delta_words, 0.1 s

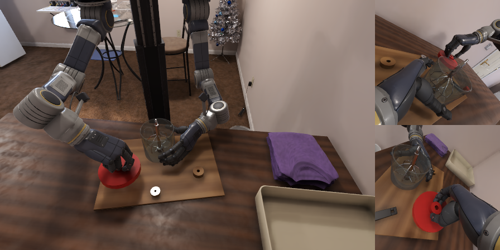R -199 455 322, 0 100 0, 99 0 -10, 28, tips 15 24 124, 24 67 125, 6 67 125, -10 40 60, -21 39 54. L -85 493 446, -95 30 5, 5 0 100, 96, tips 15 28 114, 21 -121 114, 4 -122 116, -12 -123 111, -29 -118 91. Base. Camera 556, 0 68 73, 100 0 0

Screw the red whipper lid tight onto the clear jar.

R right 8 up 38 away 8 ccw 9 close 16t503529490i498485496m499487495r500501497l500501498 L down 1 near 1t500500499i500500500m500500500r500500500l500500500 B500500500
